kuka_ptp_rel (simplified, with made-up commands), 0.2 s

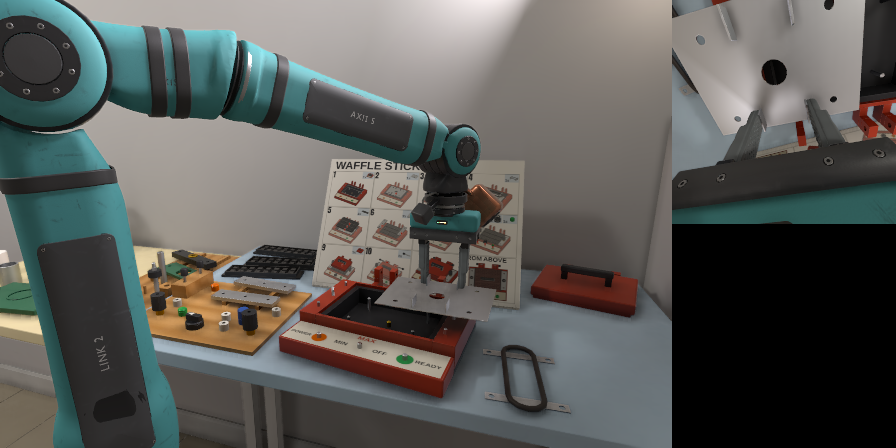R joints 52 -9 115 0 74 -34, 367 -392 93, -1 -1 -100, 30 95 -1, 54. Camera -349 -310 368, 96 14 -24, 14 -99 -2

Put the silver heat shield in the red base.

PTP_REL {A1 -3.96, A2 -1.64, A3 2.60, A4 0.15, A5 -0.78, A6 5.47}
GRIP(29.6)
